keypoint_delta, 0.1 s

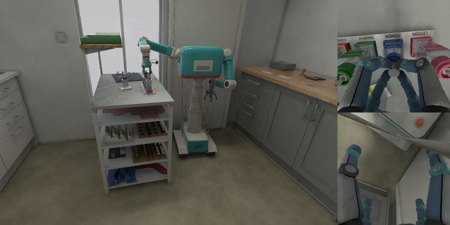R 521 776 2092, 0 100 -1, 8 1 100, 126, tips 0 -73 123, 72 0 123, 0 72 123, -72 0 123. L -173 378 1552, 4 100 0, 82 -3 -58, 17, tips 0 16 122, 15 0 122, 0 -15 123, -15 0 123. Base. Camera 1356, 1 42 91, 100 -2 0

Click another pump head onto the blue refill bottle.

L500500501514499489486500510t500509501i509500501m500490500r491500500 B500500500
